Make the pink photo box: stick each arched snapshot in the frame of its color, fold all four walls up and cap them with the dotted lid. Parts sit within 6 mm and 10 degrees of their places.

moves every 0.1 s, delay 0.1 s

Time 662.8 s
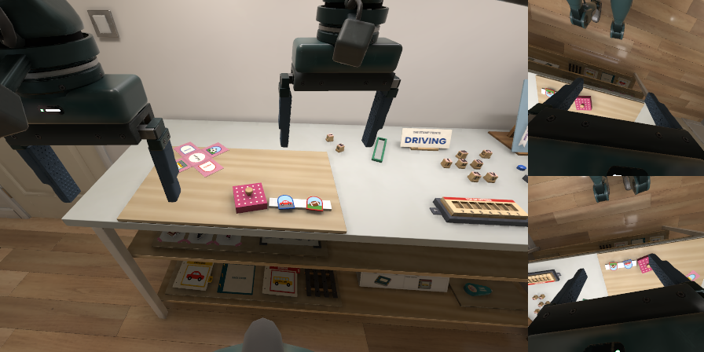C540 R520549322501600499400501500110e587506292 L455552298500600501400500499110e385509275 E500540

hold
B501501500
B504504501
B507509503
B511513505
B514517506
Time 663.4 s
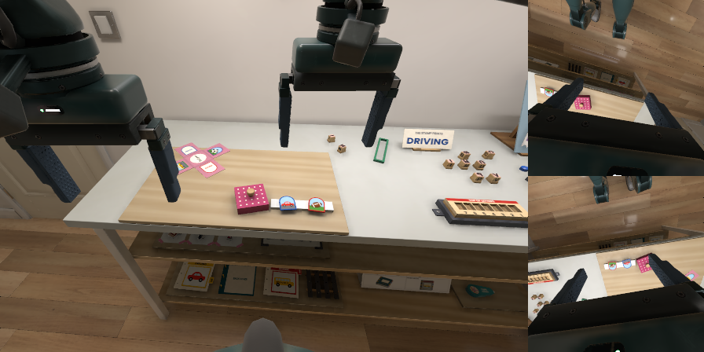C540 R520549322500600500400500500110e587506292 L455552298500600501400500499110e384509275 E500540

B518521507
B521525508
B523528509
B525531510
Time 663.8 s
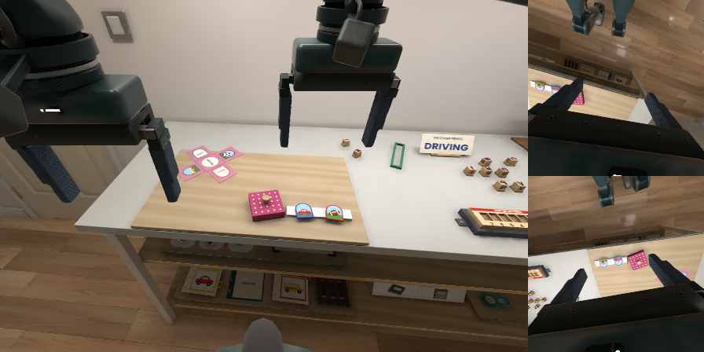C540 R520549322500600500400500500110e587506292 L455552298500600501400500499110e385509275 E500540

B527533510
B529535511
B531537512
B532539513
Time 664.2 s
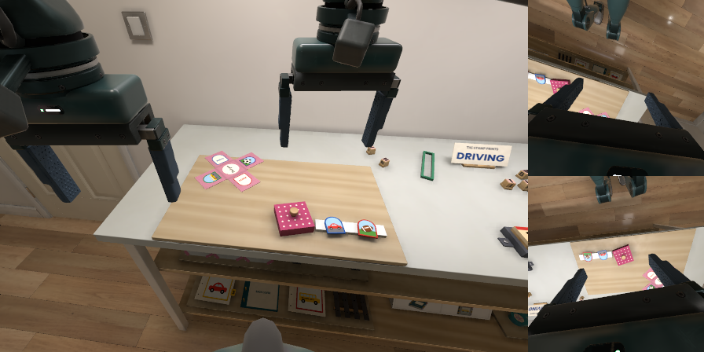C540 R520549322501600499400501500110e587506292 L455552298500600501400500499110e385509275 E500540

B532539513
B532539512
B532539512
B531538512
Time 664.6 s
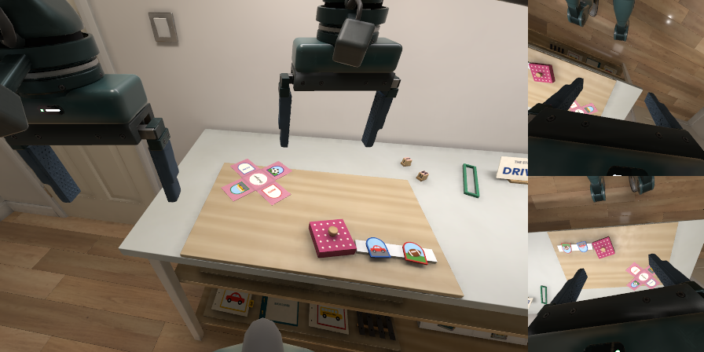C540 R520549322501600499400501500110e587506292 L455552298500600501400500499110e385509275 E500540

B530536512
B528534511
B526532511
B524530510
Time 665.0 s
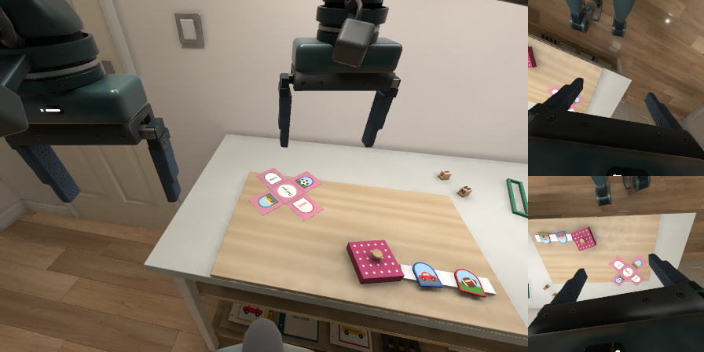C540 R520549322501600499400501500110e587506292 L455552298500600501400500499110e385509275 E500540

B522526509
B519523507
B516519506
B513515505
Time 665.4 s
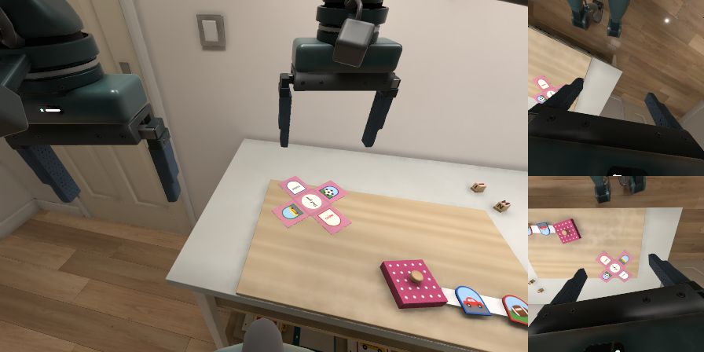C540 R520549322501600499400501500110e587506292 L455552298500600501400500499110e385509275 E500540

B509511504
B505507502
hold
hold
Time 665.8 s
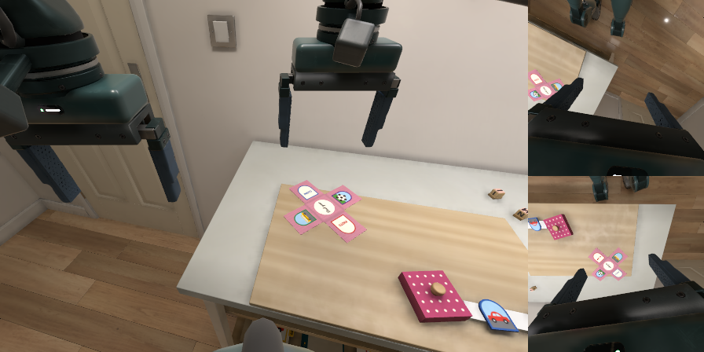C540 R520549322501600499400501500110e587506292 L455552298500600501400500499110e385509275 E500540

hold
hold
hold
E497500
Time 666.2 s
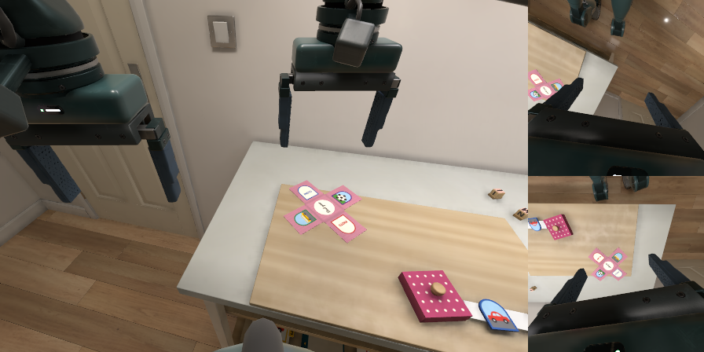C540 R520549322501600499400501500110e587506292 L455552298500600501400500499110e385509275 E500540

E481502
E451505
E417508
E387511
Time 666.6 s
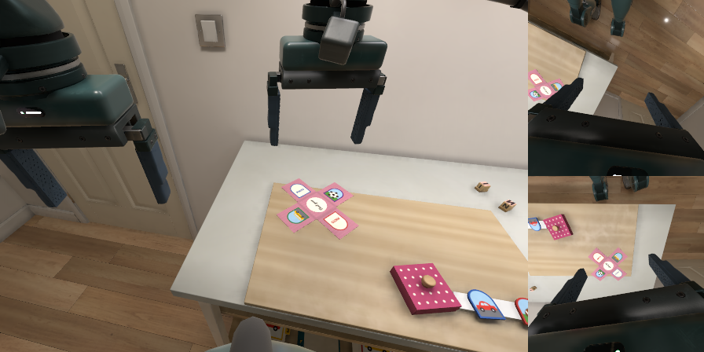C540 R513549323501600499400501493110e582506298 L451552295500600501400500493110e382509267 E496540

E368512
E365512
E377511
E403509
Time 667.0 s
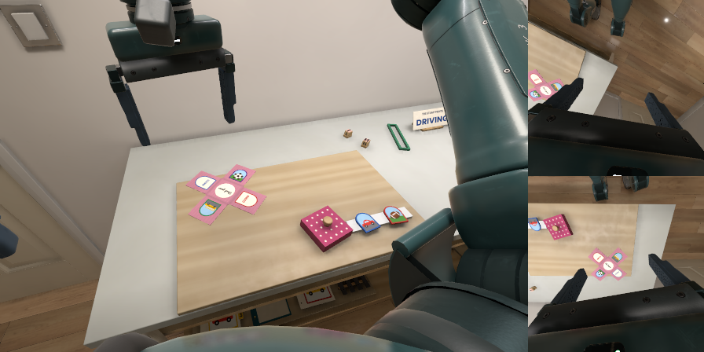C543 R464548319501600500416501445110e537505331 L423551264500600501417500445110e377508206 E466543

E439506
hold
hold
hold
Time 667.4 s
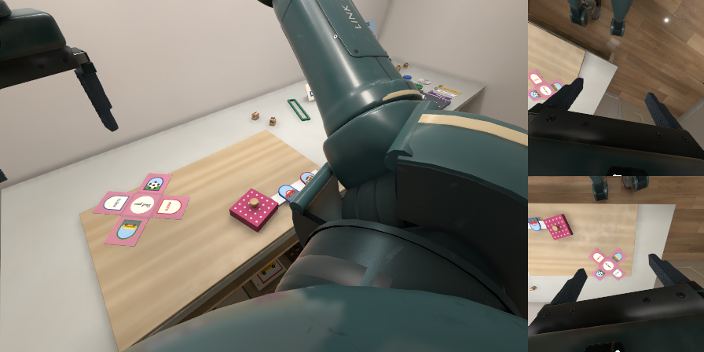C545 R436547304501600500439501421110e500504339 L415550238500600500440500420110e391508168 E447545

hold
hold
hold
R515510510500502500496 L503513515504487497487
R530520520500503500491 L506526531508473494470
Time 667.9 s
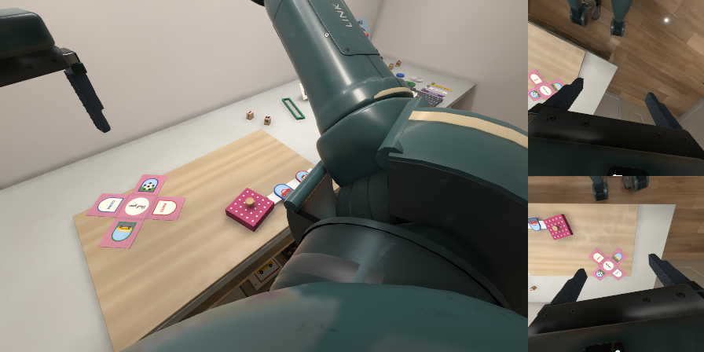C545 R435547303501600500440501420110e499504339 L415551238500600501442501418110e392508167 E446545

R540527528500505500500 L509536543510464491500
R543529530500505500494e549521521 L510539548511460488464e493507520
R544530530500505500500e553523517 L510542549511457485500
R545530530500505500495e554526513 L510541550510457483464
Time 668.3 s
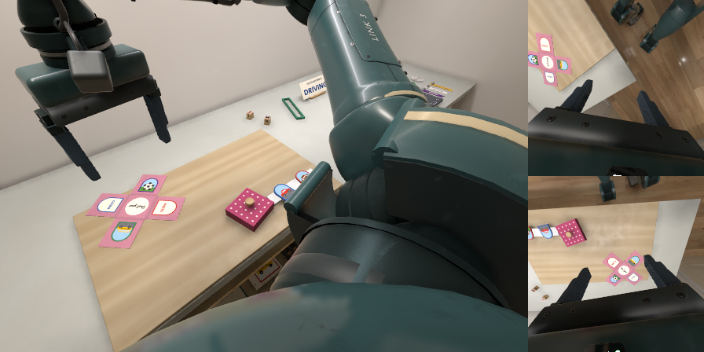C545 R452559315500600500435500424095e516512348 L419566256510598518494519402076e389510174 E446545

R545530530500505500500e554528508 L510541550509458481500
R544530530500505499495e554528503 L510541550508459479465
R544530530500505499500 L510541550507460476500
R544530530500505500495 L510540549506462475470
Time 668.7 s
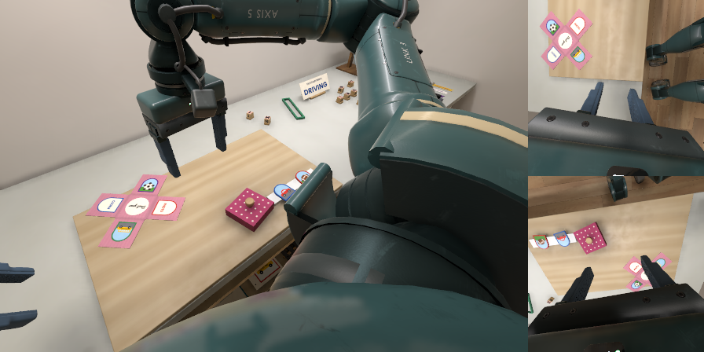C545 R471572328500600500429500429085e539524352 L423584277520590539556522420040e386516186 E446545

R545530530500505500500 L508536545505466476500
R545530530500506500495 L507529537504473479500
R544529530501506500500 L504517521502484487500
R544529530501505499495 L501506508501494495500
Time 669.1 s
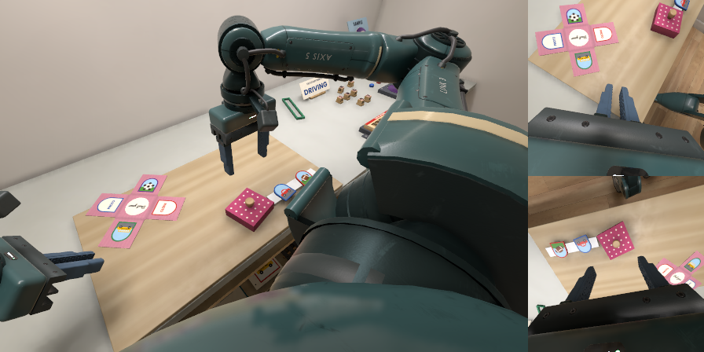C545 R491585340500600499424499435075e563538346 L427598294527580554589501454014e384526199 E446545

R544529530500505499500
R544530531500505500494e533520470
R544530531501505500500e531520469
R544529530501505500496e524516472
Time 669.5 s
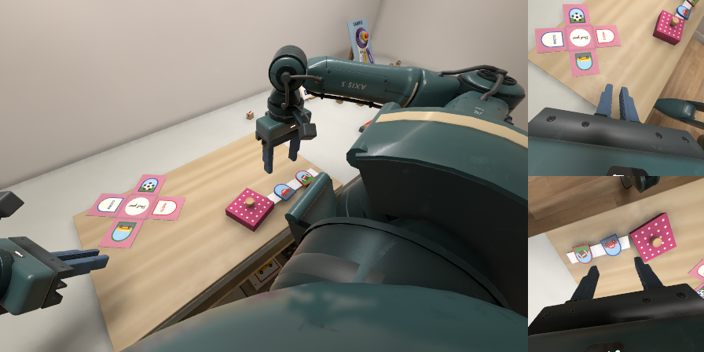C545 R510598353500600499419500441064e580548334 L427598295527579555590500456014e384528200 E446545

R540527528501505500500e518510477
R535524524500504500500e513506482
R521514514
R507504505501501500500
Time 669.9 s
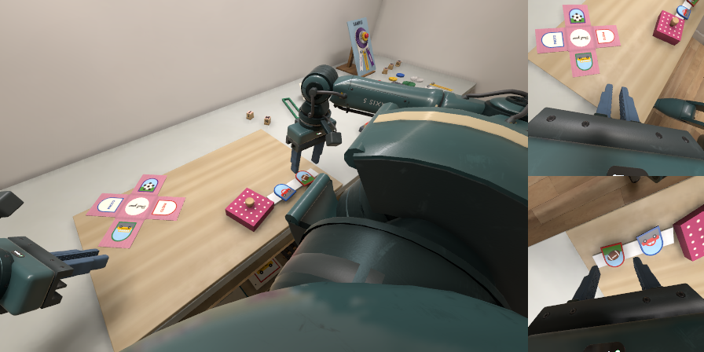C545 R526609364500600499416499446060e588553323 L427598295527579555590500456014e384528200 E446545

hold
hold
hold
hold
R498509496500499499500
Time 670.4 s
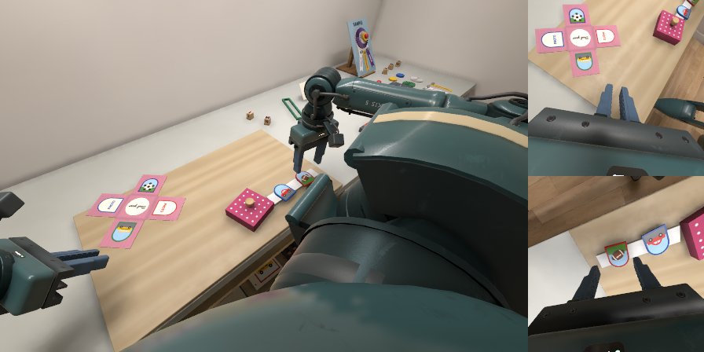C545 R526609364500600500415500447060e589553322 L427599295527579555590500456014e384528200 E446545

R496518492499498499500
R497522493499498500500
R498520497
R499513499
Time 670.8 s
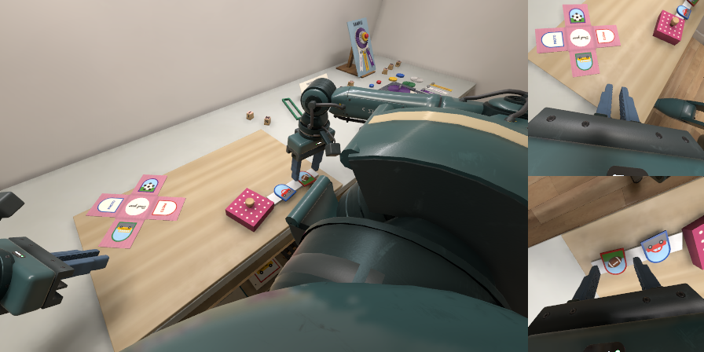C545 R525615362501600499417500445060e589552323 L427599295527579555590500456014e384528200 E446545

R500507499500500500479
hold
hold
R499500500
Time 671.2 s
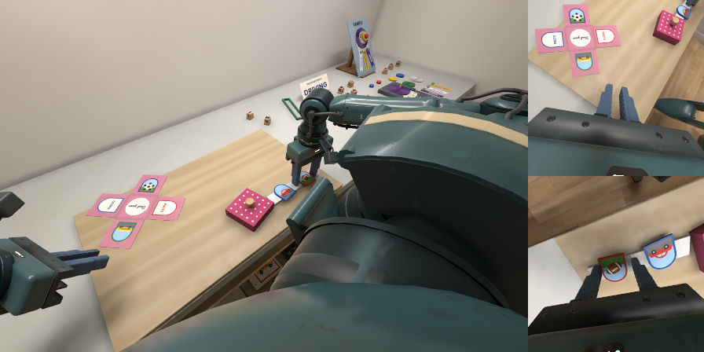C545 R525619362501600500417500445050e588552324 L427599295527579555590500456014e384528200 E446545

hold
hold
R497498499e501503499
R495487498500501501500e500504499
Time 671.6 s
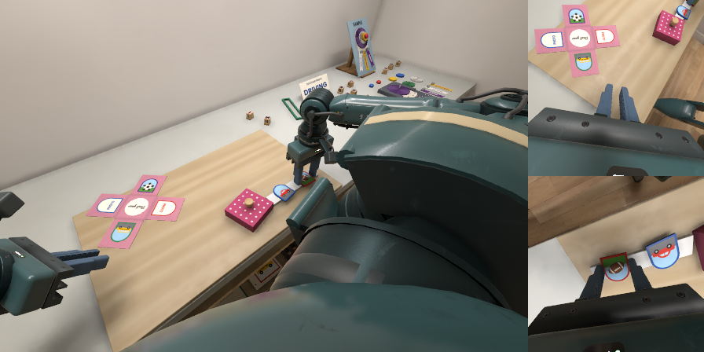C545 R526619362501600500417501445043e588552323 L427599295527579555590500456014e384528200 E446545

R492475498500505500500e498503502
R475473494500517500500
R456478489499530500500
R445487487499538500500
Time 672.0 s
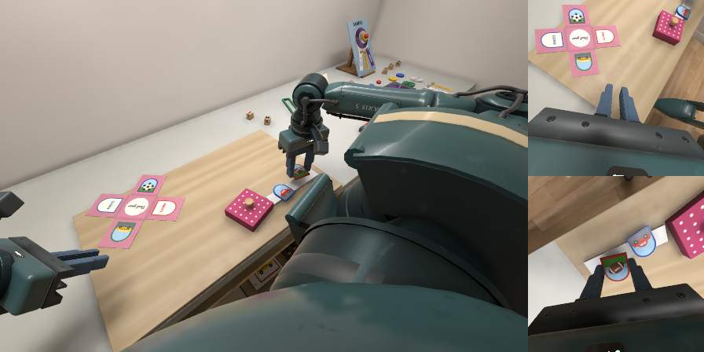C545 R518610360500600500408500460043e586552326 L427598295527579555590500456014e384528200 E446545

R441496486499542500500
R440500485499543501500
R440501485499543501500
R440501486499543501500
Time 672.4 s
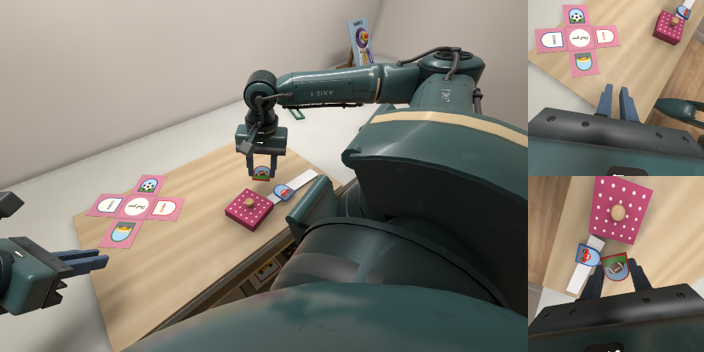C545 R493608354500600499402501519043e569543342 L427598295527579555590500456014e384528200 E446545

R440500486500543501500e440478523
R440500486500543500500
R440499487500543500500
R440500486499543501500
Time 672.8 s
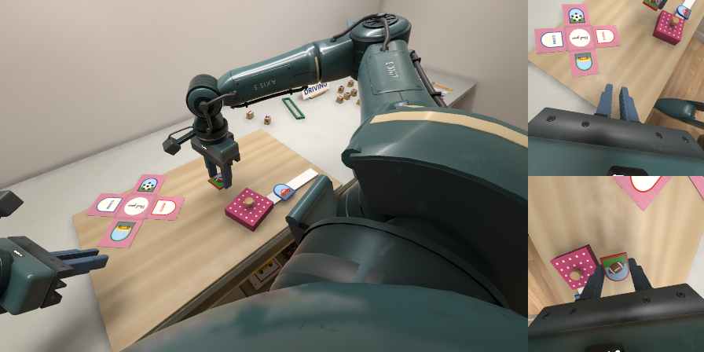C545 R467607348501600500432501573043e543534353 L427598295527579555590500456014e384528200 E446545

R440501486500542501500
R441503486500542501500
R445507487500540501500
R461516491500528501500e458504492
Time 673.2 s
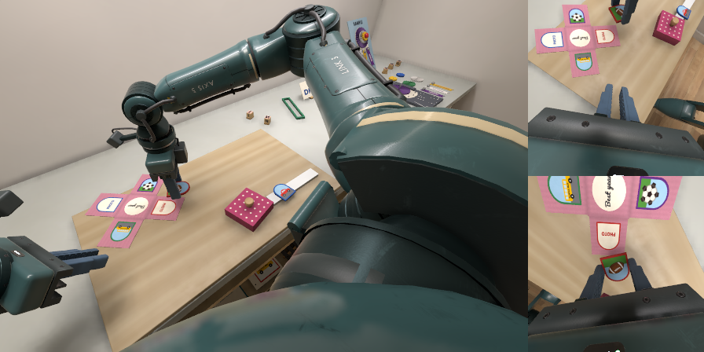C545 R442608342500600500486500599043e516531353 L427598295527579555590500456014e384528200 E446545

R479523495500515501500
R493519500500506501500
R499510501
R500503501
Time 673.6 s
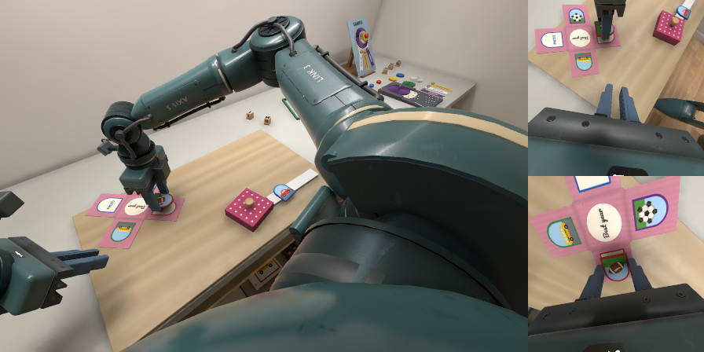C545 R434616340499600500507500600043e504534351 L427598295527579555590500456014e384528200 E446545

hold
hold
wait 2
R502509497500501499500
R503516495
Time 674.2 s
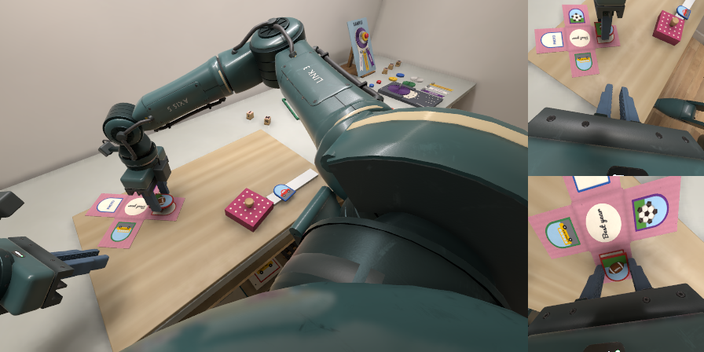C545 R434617340499600500507500600043e504535351 L427598295527579555590500456014e384528200 E446545

R502513497
R500505499500500500510
R500502500
hold
